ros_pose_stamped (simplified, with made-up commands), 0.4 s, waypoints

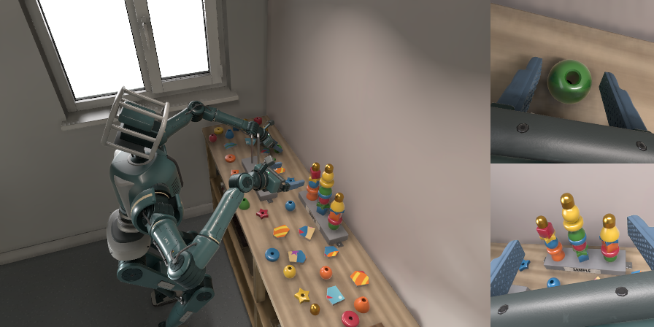R 514 -293 380, 92 27 -30, 28 -96 0, 110. L 721 298 41, 70 0 -72, 0 -100 0, 62. Base. Camera 111 -1122 1166, 22 75 -63, 95 -30 -3
right_pose: {position: {x: 0.5145, y: -0.2933, z: 0.3800}, orientation: {x: -0.798, y: -0.117, z: -0.586, w: 0.083}}
right_gripper: {position: 0.1100}
left_pose: {position: {x: 0.7210, y: 0.2982, z: 0.0406}, orientation: {x: -0.927, y: 0.000, z: -0.376, w: 0.002}}
left_gripper: {position: 0.0623}
base: {forward: 0.0000, left: 0.0000, turn_left: 0.000}

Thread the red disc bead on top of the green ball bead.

right_pose: {position: {x: 0.5246, y: -0.3445, z: 0.3379}, orientation: {x: -0.825, y: -0.060, z: -0.560, w: 0.040}}
right_gripper: {position: 0.0710}
left_pose: {position: {x: 0.7210, y: 0.2978, z: 0.0222}, orientation: {x: -0.927, y: -0.002, z: -0.376, w: 0.002}}
left_gripper: {position: 0.0223}
base: {forward: 0.0000, left: -0.0001, turn_left: 0.000}
